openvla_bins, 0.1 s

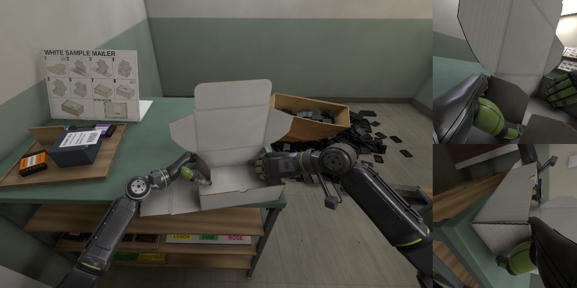R 166 95 624, -8 19 98, -99 8 -10, 14, tips 14 32 125, 21 61 125, 4 60 125, -13 61 122, -28 63 109. L -26 84 634, 90 29 34, -13 90 -41, 81, tips 28 0 125, 21 -97 126, 4 -95 125, -12 -91 122, -27 -91 108. Base. Head 1 42. Camera 1358, 0 -74 -67

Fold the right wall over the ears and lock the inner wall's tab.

128 128 128 128 128 128 0 128 129 128 128 128 128 128 128 128 128 128 128 128 128 128 125 124 125 119 124 122 220 132 126 128 128 128 128 128 128 128 128 128 128 128 128 128 128 128 128 128 128
